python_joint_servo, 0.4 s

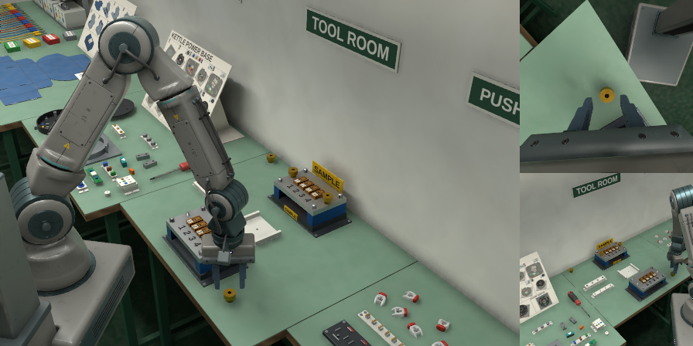R joints 54 29 -28 131 31 26 -120, 137 -364 53, 0 0 -100, -23 97 0, 44. Torso joints 512. Base. Camera -789 -606 943, 83 15 -53, 18 -98 0
arm.servo_j([0.936, 0.512, -0.491, 2.284, 0.547, 0.461, -2.101])
arm.gripper.move(0.044)
torso.move(0.512)
base.move(0.000, 0.000, 0.000)

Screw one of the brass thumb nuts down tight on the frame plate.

arm.servo_j([0.949, 0.521, -0.474, 2.289, 0.555, 0.437, -2.126])
